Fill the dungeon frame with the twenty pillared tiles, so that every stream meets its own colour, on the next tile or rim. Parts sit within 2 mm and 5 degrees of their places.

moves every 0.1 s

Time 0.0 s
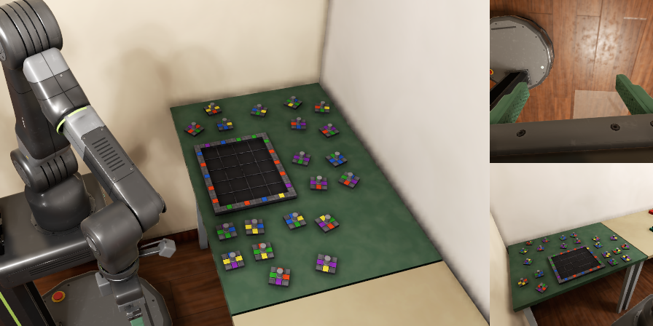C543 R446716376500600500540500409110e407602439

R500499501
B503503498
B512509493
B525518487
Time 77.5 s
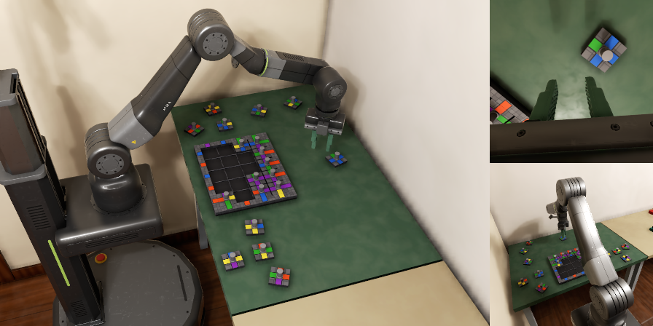C543 R563754535499600500595500470034e480651526

R542504508
R529508505
R516511502
R506507501
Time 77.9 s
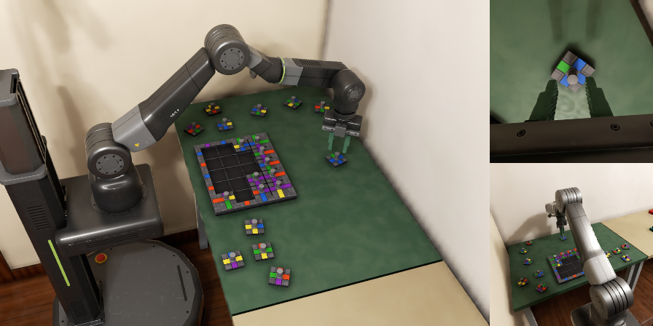C543 R575758537500600500595500470034e489662528

hold
hold
hold
R499509500500500500494
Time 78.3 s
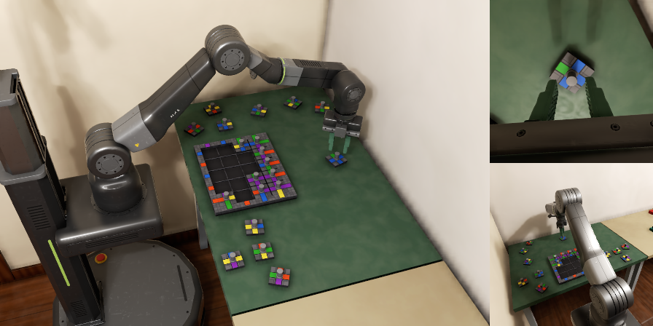C543 R575758537500600500595500470034e490663528

R499518500
R500518500
R499511499500500500494
R499505499
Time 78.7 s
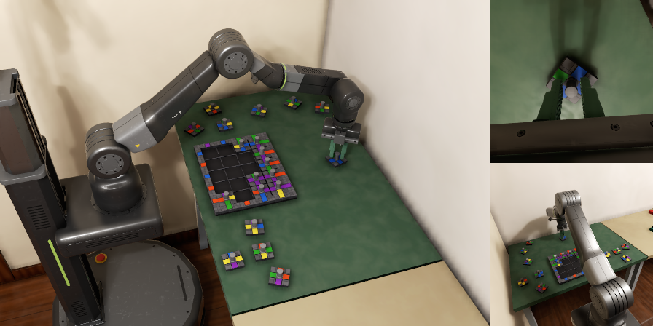C543 R575765537500600500595500470022e492666529

R499501500500500500494
hold
R499499500500500500494
hold
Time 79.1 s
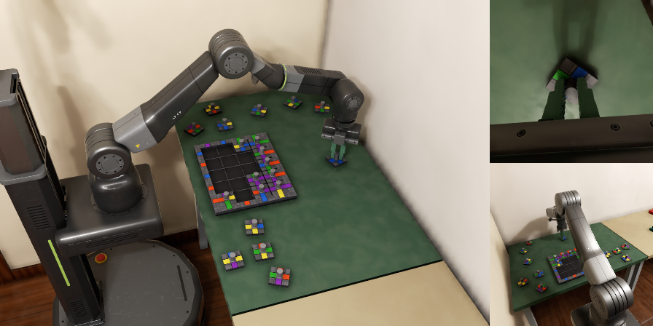C543 R575765537499600500595500470014e492666529

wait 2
R499498500500500499495
R499489500
R497478500500501500500
R490468499500509500500
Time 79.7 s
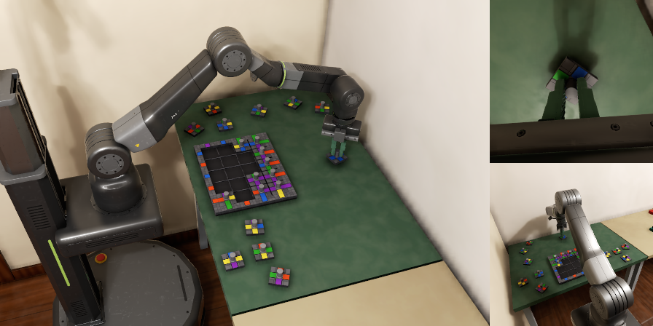C543 R575761537500600500595500469014e490664529

R480464499499518501500
R464473500499527501500
R452486501498534501500
R447494500498537500500
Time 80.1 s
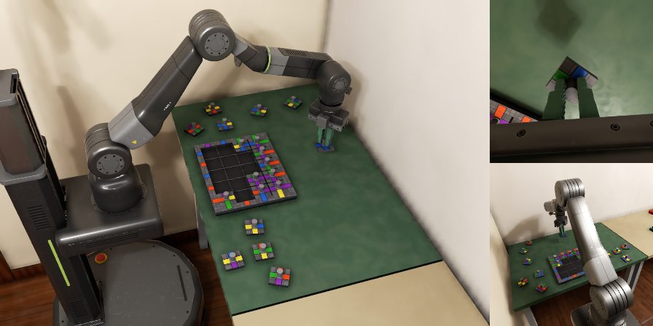C543 R560750538499600498577500436014e478650528

R446498499498537500500
R446500500497537500500
R446499500497537500500
R446499500498537500500
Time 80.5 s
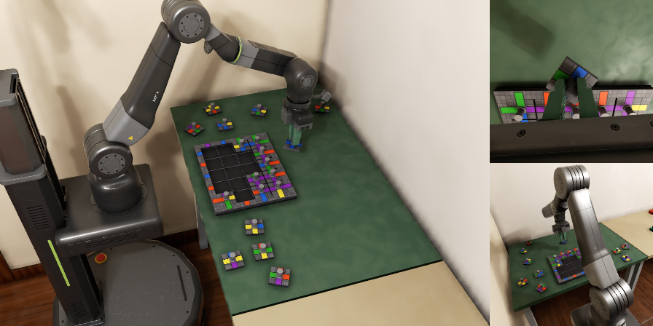C543 R537750538498600495530496405014e463638527

R446499499498538500500
R446500500497538500500
R447501500497537499500
R453508500497533499500
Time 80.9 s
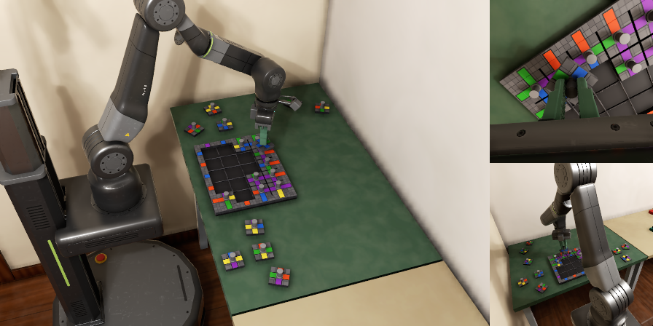C543 R514750538496600493474492404014e449630525

R461516500498527499500
R477520500499518499500
R491519499499511500500
R498512499
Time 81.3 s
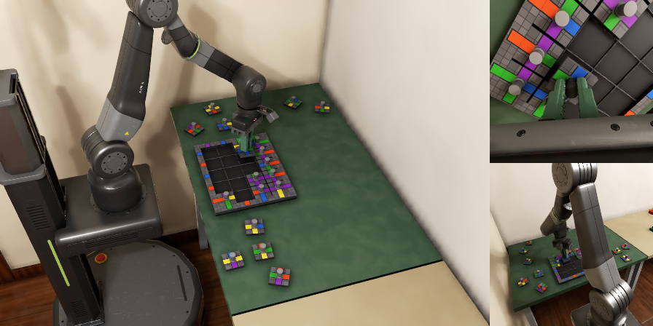C543 R502758538495599491447490416014e447630527

hold
hold
R500504499500501499500
R500510498500501498500
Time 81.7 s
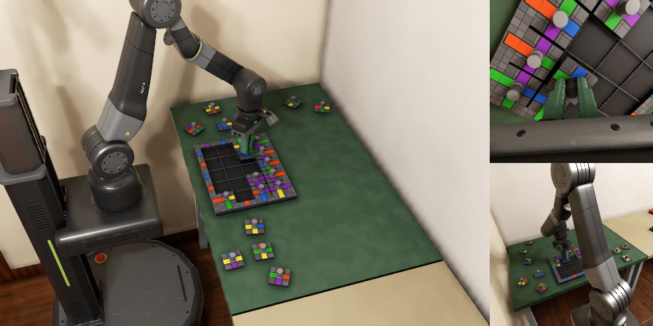C543 R503760538495600491445490417014e448630528

R500509499
R500504499
R501500501
R501500502501500499500
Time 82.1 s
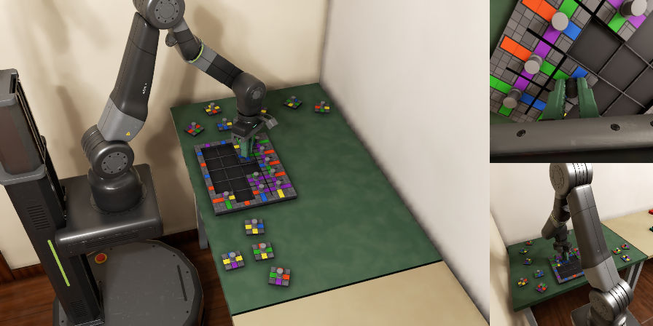C543 R503762538496600491445491417014e450631529

R500502501505500497500
R500503500509500495500
R500503500
hold
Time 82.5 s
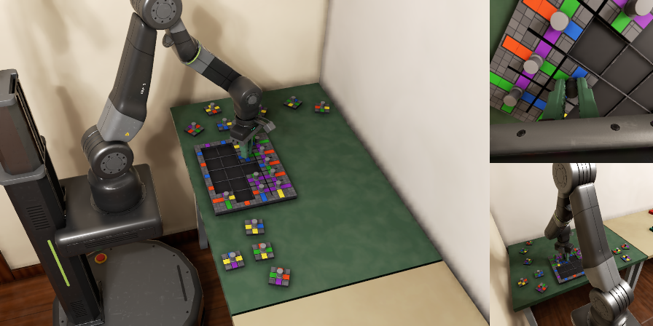C543 R503763538501600500445500416014e449630527

hold
R500501501501500500520
hold
hold
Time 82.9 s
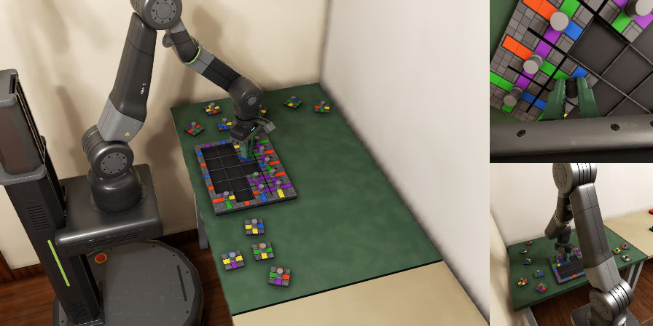C543 R503763538501600500445501416015e449630527

hold
R500500500
hold
R499494499
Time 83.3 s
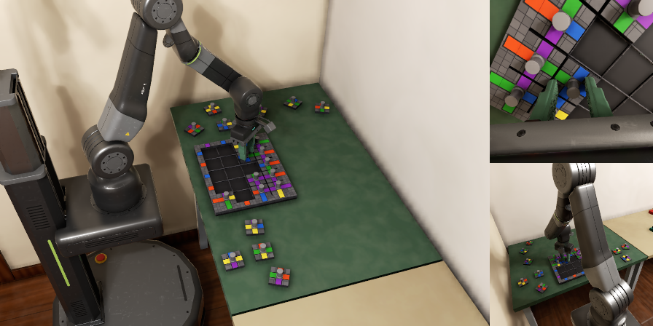C543 R503763538501600500445501416034e449630527

R499485500
R500479508
R503477522
R506482535
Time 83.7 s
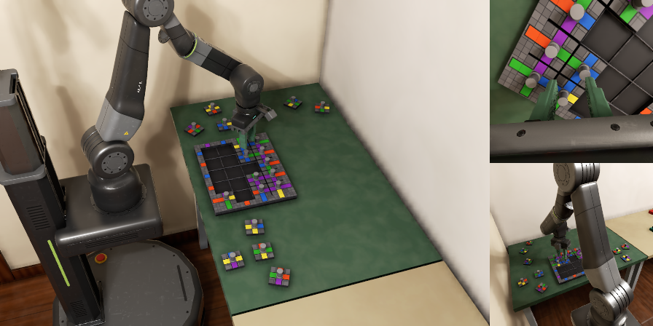C543 R504755545501600500445501417034e444628526

R507491543
R508498547
R508500549500499500500
R508499549
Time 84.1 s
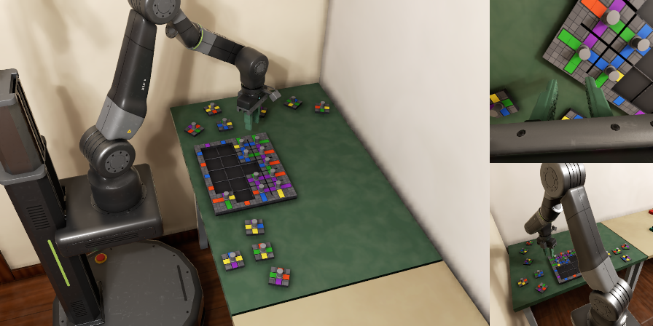C543 R508753566501600500446500416034e446631535

R508499548
R508500548
R508500548
R508500546
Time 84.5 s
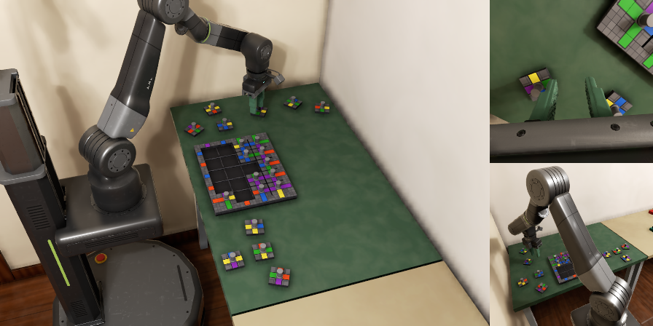C543 R512754587501600500446500416034e449638546

R507502543501499500500
R505507534
R503511521
R502509509
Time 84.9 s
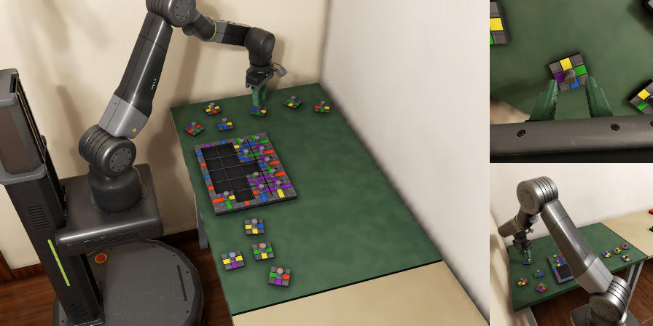C543 R515757600500600500446500416034e453645555

R500504502
R499500499500500500500
R499499499
hold
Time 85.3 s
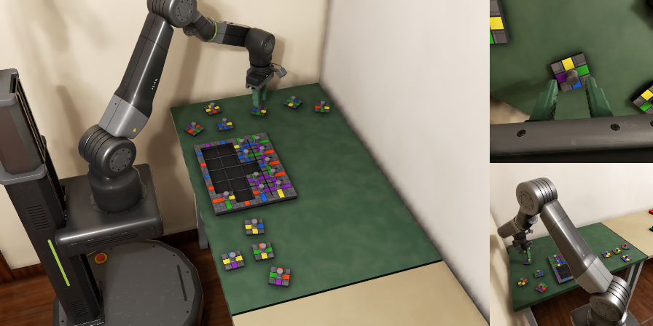C543 R515758601500600500446500416034e453645556

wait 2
R500499498
hold
R500499498
hold
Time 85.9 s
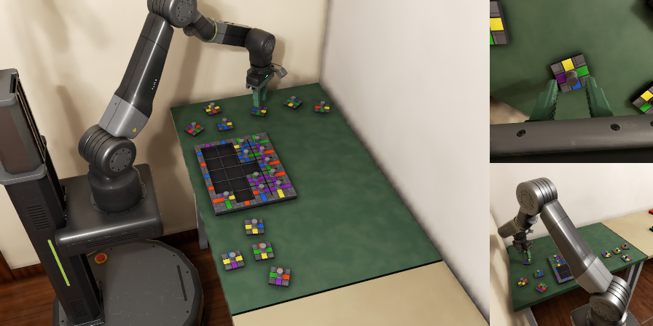C543 R515758600500600500446500416034e453645556

hold
R499509499500500500494
R499517498
R499517498
R500511499
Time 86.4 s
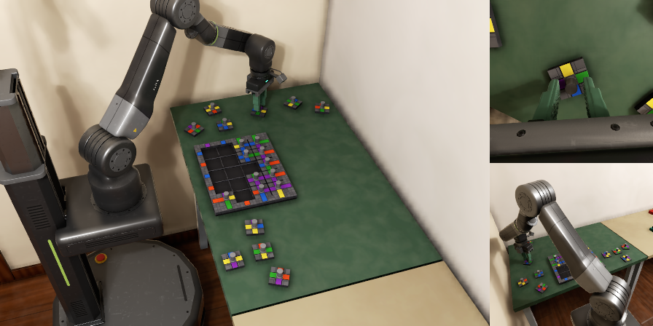C543 R515764600500600500446500416028e455648558

R499506499501500500494
hold
R500498499500500500494
hold
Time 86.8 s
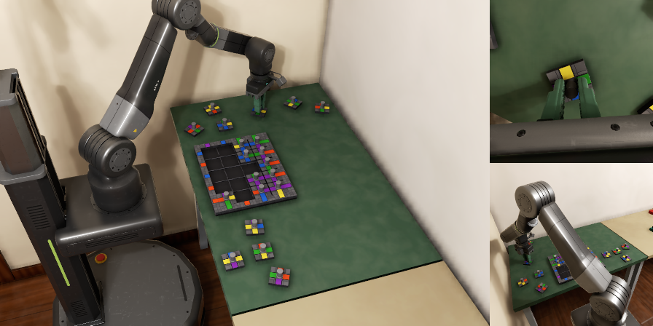C543 R515765600500600500446500416016e456648558

R499499499500500500494
R499499499
hold
R500497499
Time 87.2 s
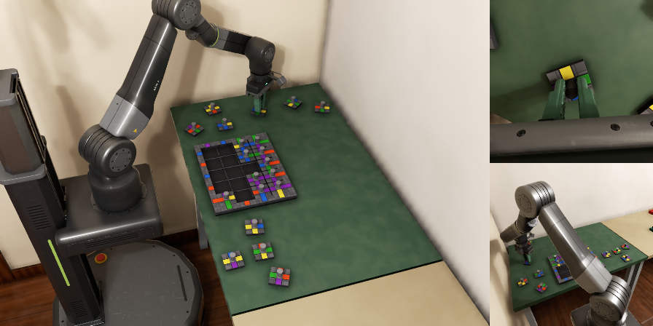C543 R515765600500600500446500416014e456648558

R500489499500500500495
R498479498
R494469492500497499500
R489465484500494499500
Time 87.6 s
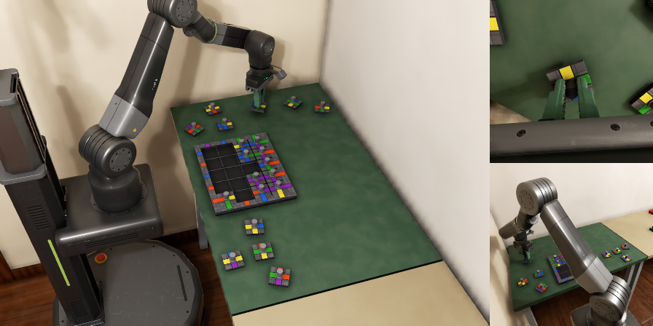C543 R514757599501600500448500415014e452644555

R480473471499491499500
R473485462499489499500
R470494458499489498500
R470498456498489498500
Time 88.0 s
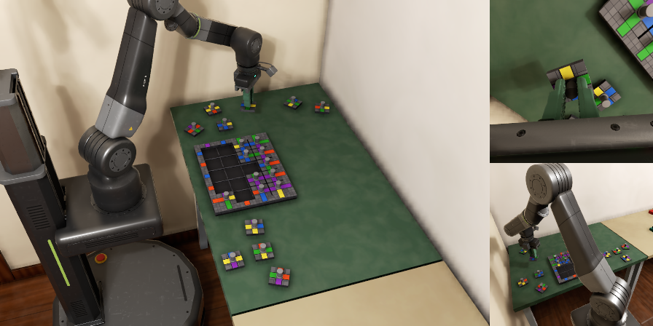C543 R503749584503600499461501408014e442633543

R469499456498488499500
R469499456498488499500
R470499456498489499500
R470499457498489499500
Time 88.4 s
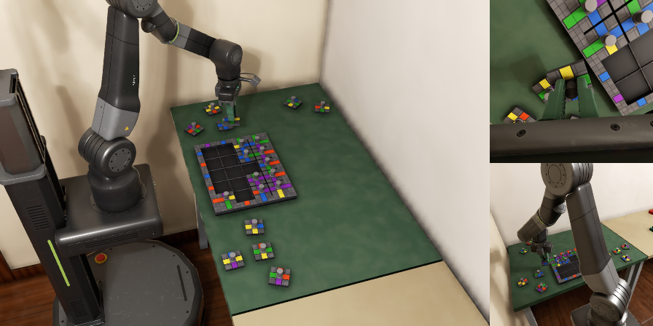C543 R490749566505600497478499402014e432626531

R470500457498488498500
R470502458498489498500
R473509462498490499500
R478516469498492500500
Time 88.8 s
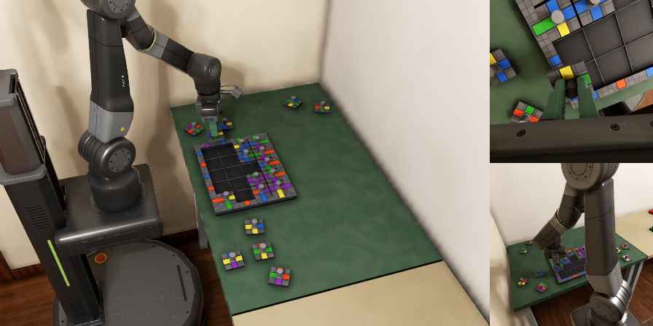C543 R477751548509600496495496400014e422621520

R487520482499495500500
R496519493500497500500
R500511499500498500500
R500503500
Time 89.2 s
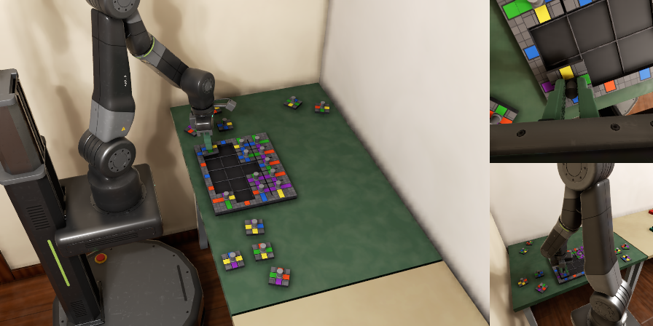C543 R474759543509600496501496400014e425622523

hold
hold
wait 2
R500500501
hold
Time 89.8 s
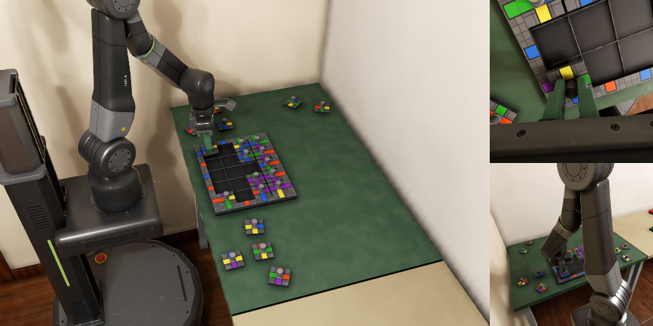C543 R474759543509600496501496400014e425622523

hold
hold
R501506500499500500500
R501511500
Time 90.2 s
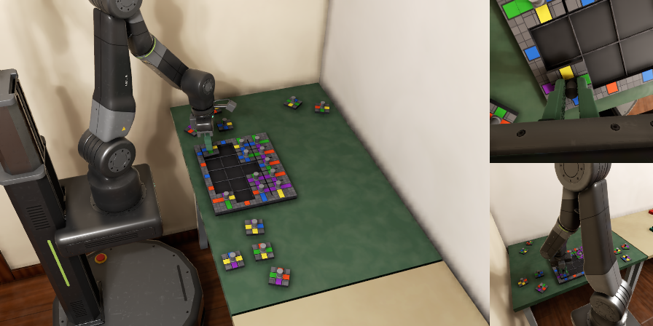C543 R474760543509599495501495400014e426623524

R501509500499501499500
R500504499
R498501500500500500500
R497500501501500501500
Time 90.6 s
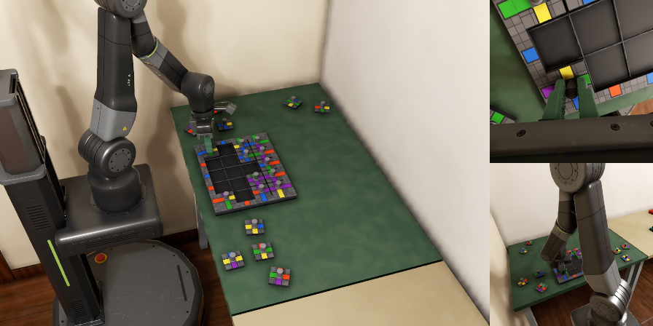C543 R474762544509599494501494400014e428624527

R498502500503500505500
R499505500505500509500
hold
R499502500501500502500
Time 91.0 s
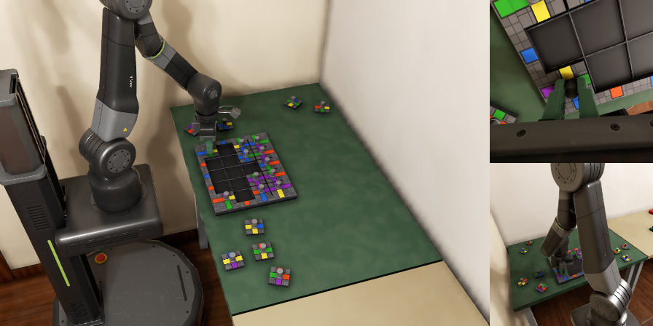C543 R474763543501600499501499400014e431624527

hold
hold
R499501501500500500520
hold
hold
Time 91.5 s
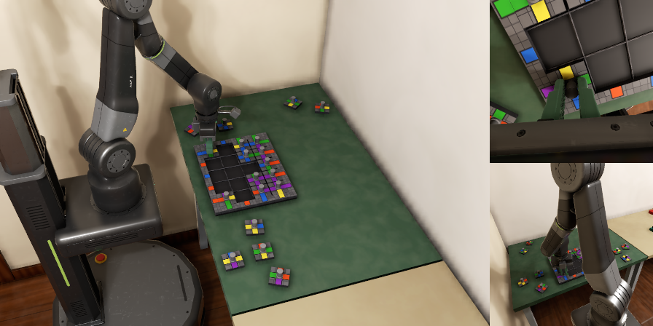C543 R474763544501600499501499400027e431624527

hold
hold
hold
R500498499
R499489499
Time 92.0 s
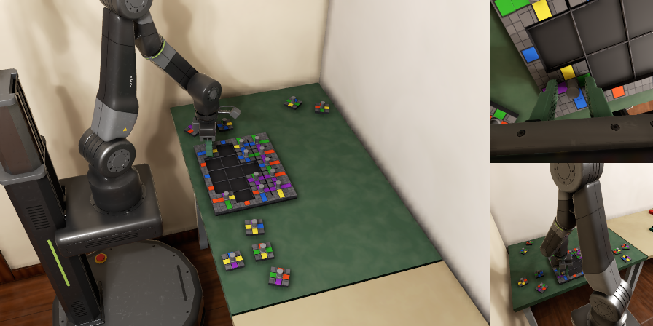C543 R474763544501600499501499400034e431624527

R498480502500501500500
R492477516500509500500
R485479531500519500500
R479487542501529500500
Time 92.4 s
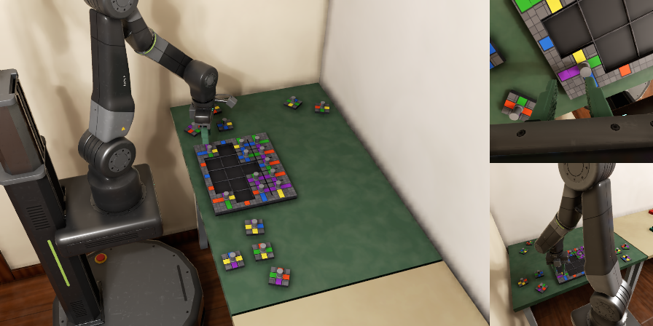C543 R470754551501600499487499401034e423622522

R477496547501536501500
R477502547501535501500
R480505542501529500500
R485509529501520500500
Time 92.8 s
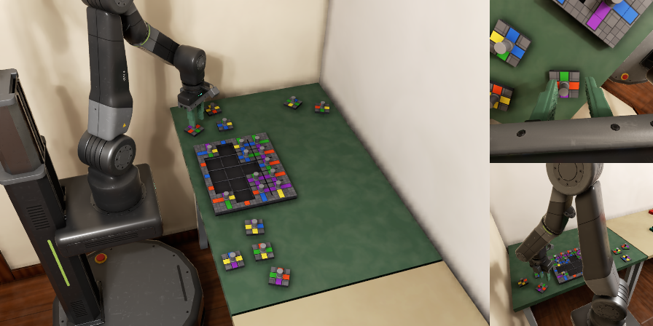C543 R461754571501600499441500419034e420623530

R491513516501512501500
R497509506
R500503502
hold
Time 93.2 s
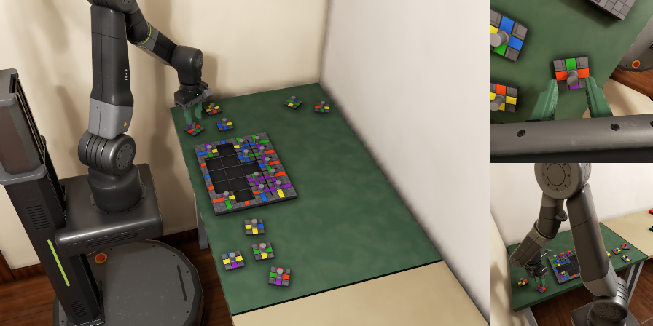C543 R459758575500600500433500426034e421625535

R499500499500500500500
hold
R500499499
R500501499500500500494
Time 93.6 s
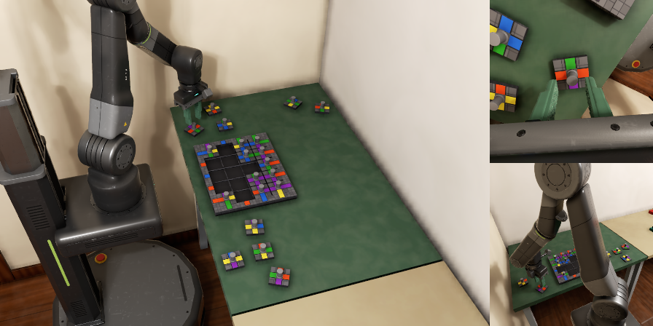C543 R459758575500600500433500426034e421625535

R500509499
R500517498
R500517499
R500512499501500500494
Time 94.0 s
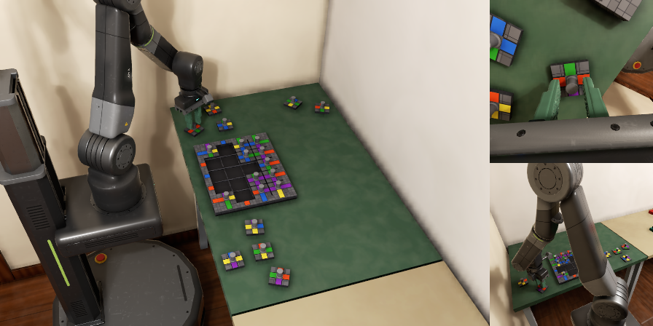C543 R459764575500600499433499426028e424627540

R500505499
R500501499500500500494
hold
R500500499500500500494
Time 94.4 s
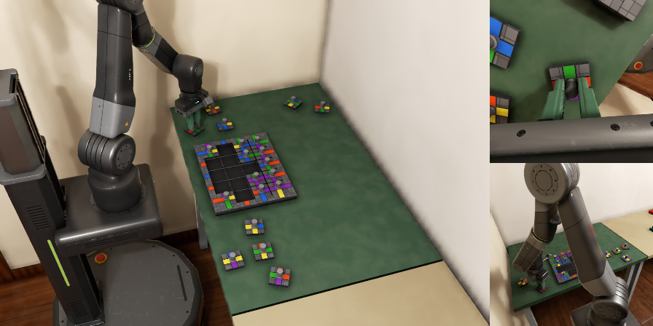C543 R459765575500600500433500426016e425627541

hold
hold
hold
R500498500500500500495
R500491500
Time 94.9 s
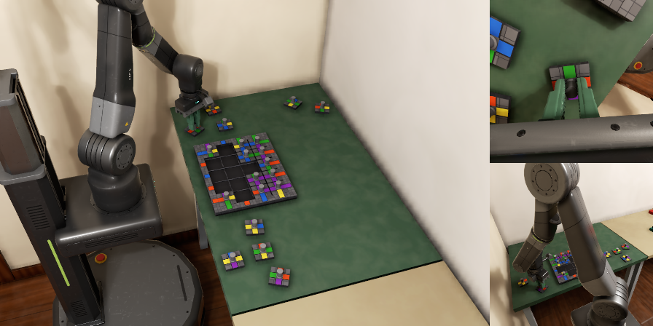C543 R459765575500600500433500426014e424627541

R500482498500499500500
R501473494501491500500
R504468488501481499500
R509473477501471499500
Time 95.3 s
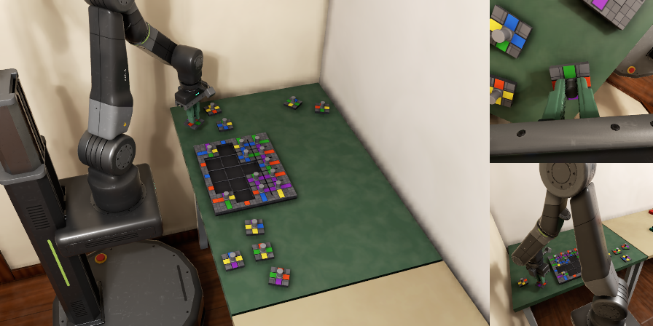C543 R460754573500600501444501417014e420623530

R512481467501464499500
R514490462501462499500
R515497460500461498500
R516500460500460498500
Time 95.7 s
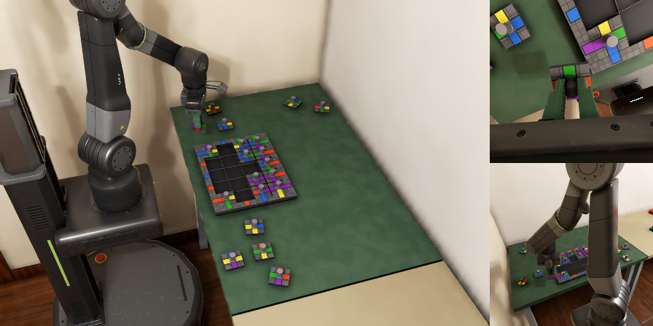C543 R465749557501600503497503400014e417620518

R516500459500460497500
R516500459500460497500
R515500459500460497500
R516500460500460497500
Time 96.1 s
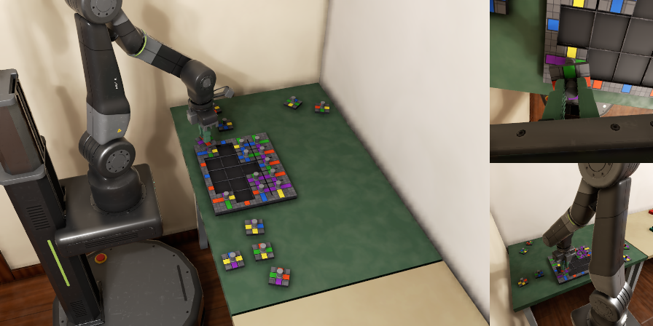C543 R472749539502600505555503416014e416619512

R516500459500461497500
R516500459499461497500
R516500459499460496500
R516502460499460496500
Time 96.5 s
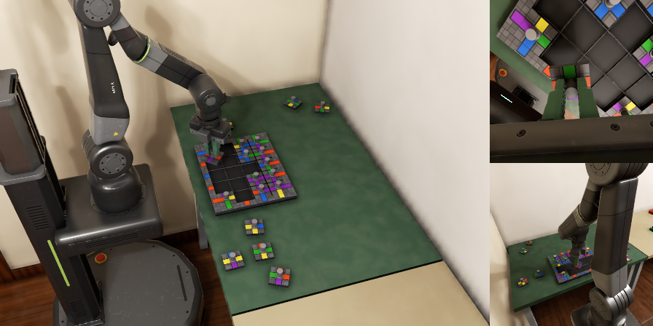C543 R479749521503600507592500462014e418619508

R515504461499461496500
R514511466499465496500
R511518473499471496500
R506520485499480498500
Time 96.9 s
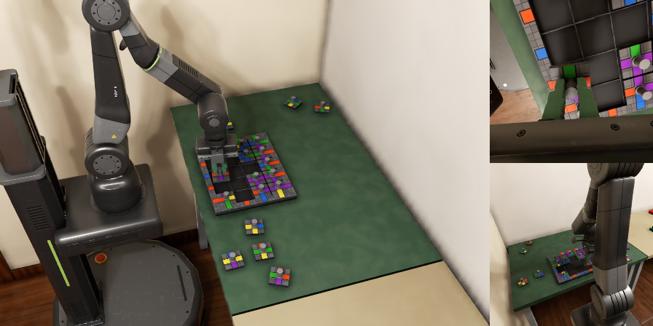C543 R484754506505599509599494513014e427621507

R502517495499489499500
R500510500500495499500
hold
hold
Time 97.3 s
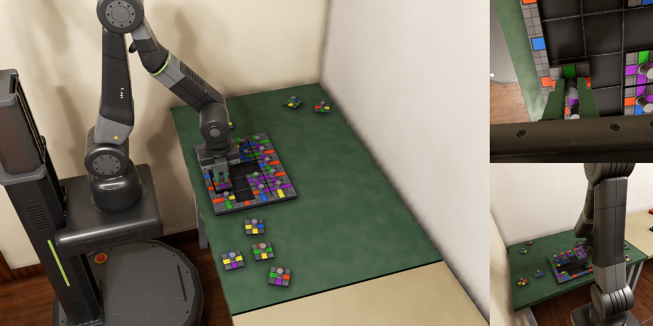C543 R485759505505599509597493524014e432622508

hold
R500505500
R500510501499501500500
R500509501
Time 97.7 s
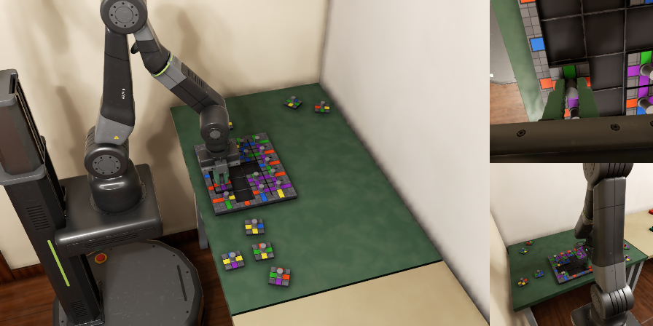C543 R485761505505600509597493523014e435623508

R499505500
R498501499
R498500498499500500500
R499502498495500502500
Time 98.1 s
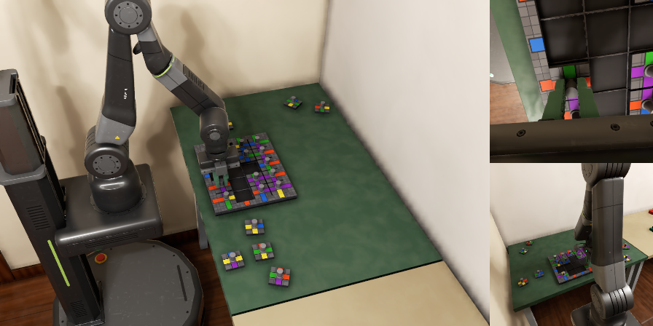C543 R484762505505600508597493523014e436623509

R500504500492500504500
R500504500493500503500
hold
R499500499500500500500
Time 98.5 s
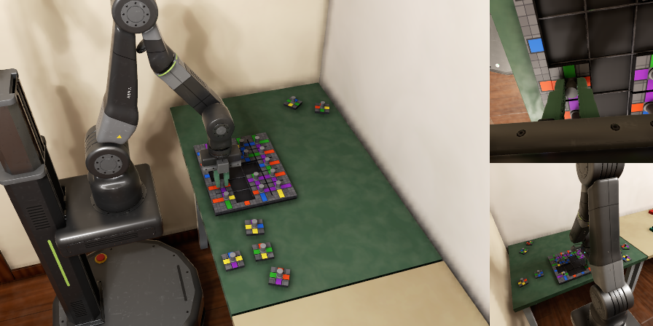C543 R484763505501600499597499523014e439624511

hold
hold
R499501499500500500520
hold
hold
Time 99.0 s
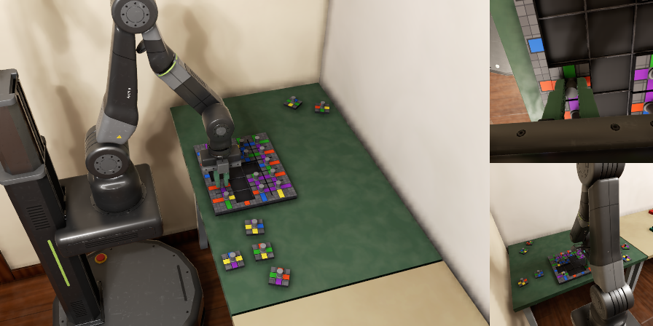C543 R484763505501600500597499523014e439624511

hold
hold
R500499500
R500497500
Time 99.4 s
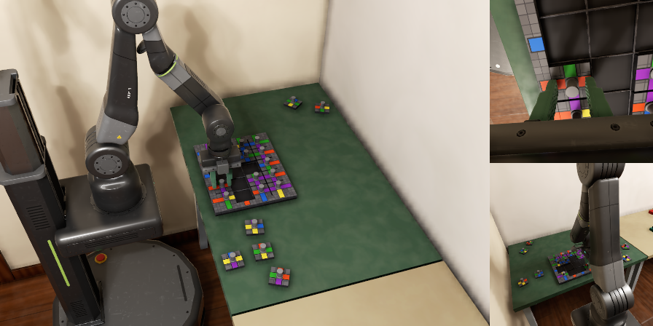C543 R484763505501600500597499523034e439624511

R500490500
R501482498500501500500
R506478486500509501500
R513479473500518501500
